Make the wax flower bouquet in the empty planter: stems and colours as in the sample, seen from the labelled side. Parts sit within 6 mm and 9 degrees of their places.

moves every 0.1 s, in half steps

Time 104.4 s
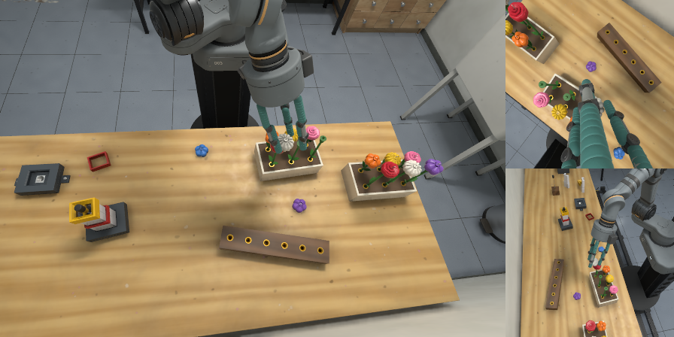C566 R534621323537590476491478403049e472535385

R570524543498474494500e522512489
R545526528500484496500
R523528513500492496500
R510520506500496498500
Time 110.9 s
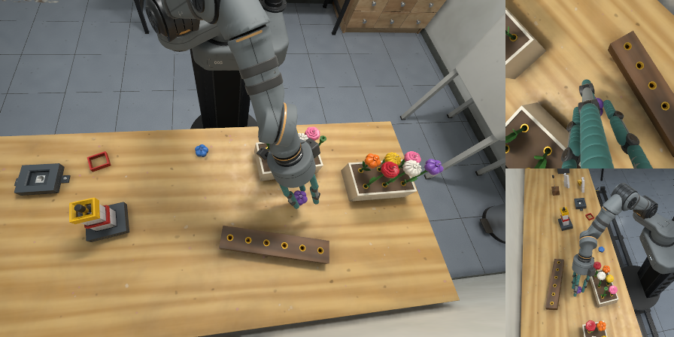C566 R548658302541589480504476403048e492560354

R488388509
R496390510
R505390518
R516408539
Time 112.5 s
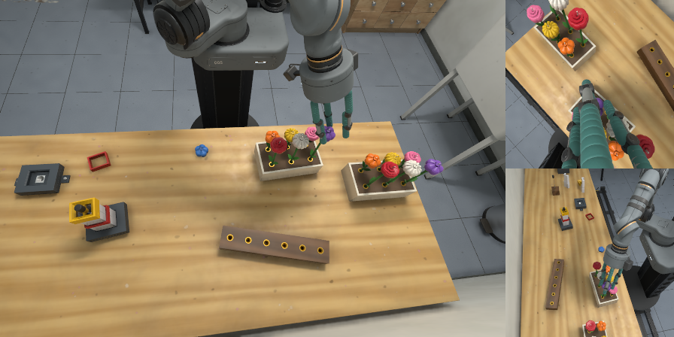C566 R561628334540589481504477403048e487538380

R500510500
R500512500
R500514500
R500514498
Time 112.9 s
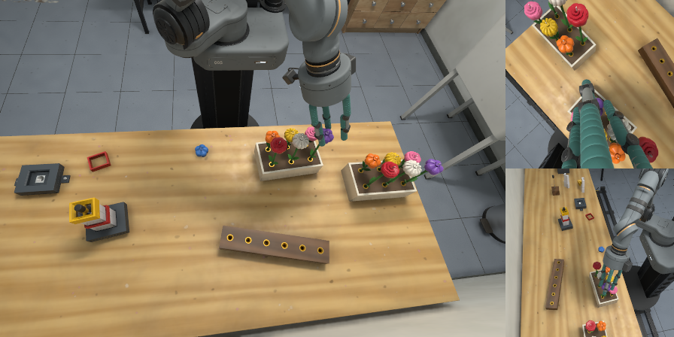C566 R561631334540589481504477403048e488538379

R500512496
R500510494
R500506494
R500502496
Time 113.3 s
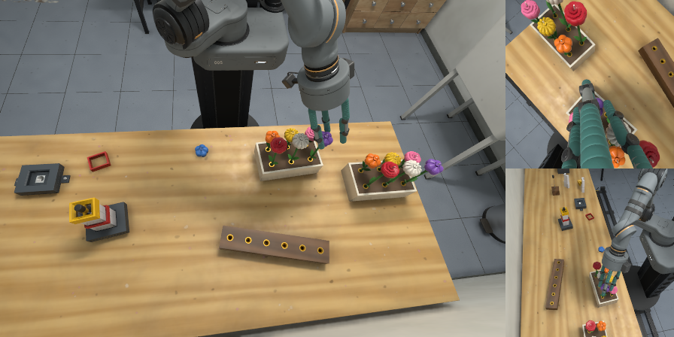C566 R561632333540589481504477403048e489539378

hold
hold
R500502500500500500513
hold
hold
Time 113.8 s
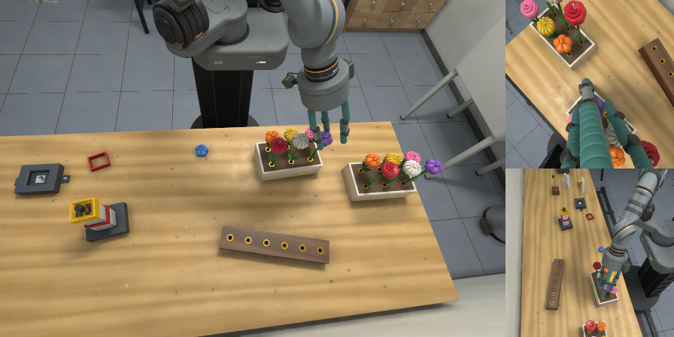C566 R561633333540589481504477403055e489539378

hold
hold
hold
hold
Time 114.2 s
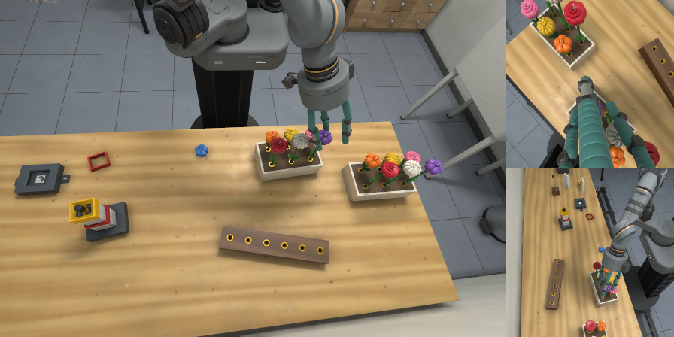C566 R561633333540589481504477403061e489539378

hold
R498494500
R494484502
R488468505
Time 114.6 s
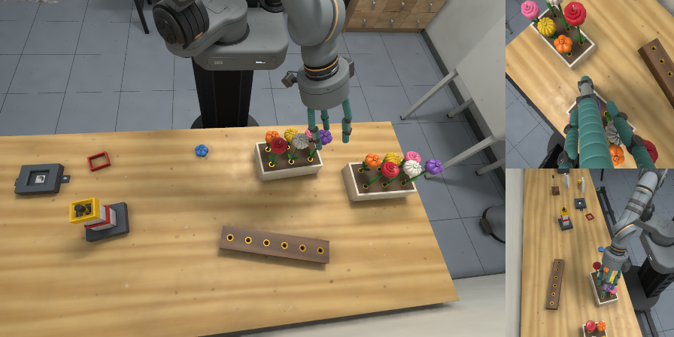C566 R560631333540589481504477403061e488539379

R484452509
R482438509
R480428509
R482426509
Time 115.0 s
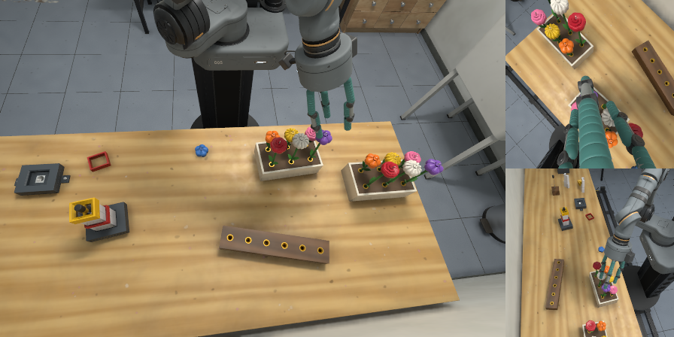C566 R556618335541589481504477403061e481535383

R484432507
R488446507
R492462504
R496482502
